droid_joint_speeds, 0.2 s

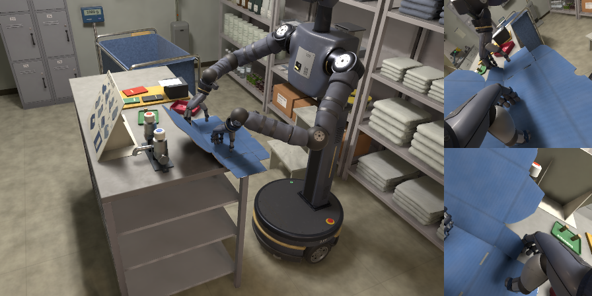R joints 51 38 -58 98 44 -72 56, 582 -139 883, -12 21 -97, 99 -1 -13, 63, tips 15 8 124, 21 86 125, 4 86 125, -13 86 121, -28 88 109. L joints 44 26 -43 86 72 -76 -43, 542 76 867, 1 -1 -100, -17 99 -1, 63, tips 14 -7 124, 21 -85 126, 4 -85 125, -13 -86 122, -28 -88 109. Torso joints 708. Base. Camera 1154 1306 1748, -36 -75 -55, -91 42 2

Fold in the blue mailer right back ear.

[-0.14, 0.25, -0.15, 0.74, -0.34, -0.10, 0.48, 0.34, 0.000, 0.000, 0.000, 0.000, 0.000, 0.000, 0.000, 0.000, 0.000, 0.000, 0.000, 0.000, 0.000, 0.000, 0.000, 0.01, 0.00, 0.01, 0.01, 0.01, -0.01, 0.01, 0.37, 0.000, 0.000, 0.000, 0.000, 0.000, 0.000, 0.000, 0.000, 0.000, 0.000, 0.000, 0.000, 0.000, 0.000, 0.000, -0.008, 0.000, 0.000, 0.00]
